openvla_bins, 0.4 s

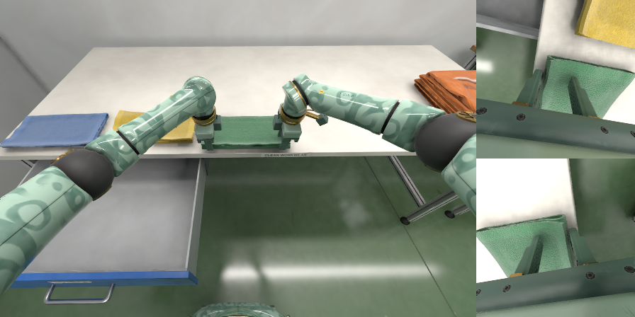R 148 -61 671, -2 47 88, 2 88 -47, 42. L -94 -59 668, 1 46 89, -3 -89 46, 42. Base. Head 0 52. Camera 1321, 0 -62 -79

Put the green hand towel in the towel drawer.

127 134 136 128 128 128 98 127 133 136 128 128 128 97 128 128 128 128 128
